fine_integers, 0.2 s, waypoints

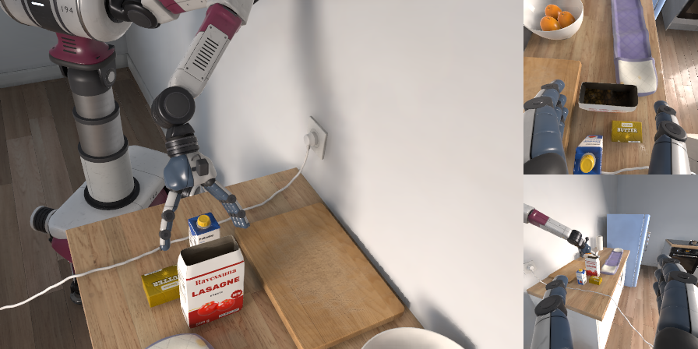R 439 20 1335, 44 89 -7, 89 -44 10, 126, tips 0 -75 145, 23 74 147, 0 74 147, -23 74 147. L 549 620 1122, 47 46 -76, 70 -71 0, 126, tips 0 76 145, 23 -74 147, 0 -74 147, -23 -74 147. Camera 1122 906 1812, -72 -23 -65, -34 94 5
43883,1987,133487,-15752,-10832,-15591,12610,0,-7529,14510,2303,7361,14675,0,7361,14675,-2303,7361,14675,54853,62038,112243,-25136,-10334,-9395,12610,0,7568,14490,2303,-7405,14655,0,-7404,14656,-2303,-7403,14656

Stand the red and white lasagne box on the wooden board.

43892,2000,133480,-15748,-10840,-15592,12610,0,-7528,14510,2303,7360,14675,0,7360,14675,-2303,7360,14675,55475,62646,109725,-25133,-10344,-9399,12610,0,7575,14485,2303,-7410,14652,0,-7410,14652,-2303,-7410,14652
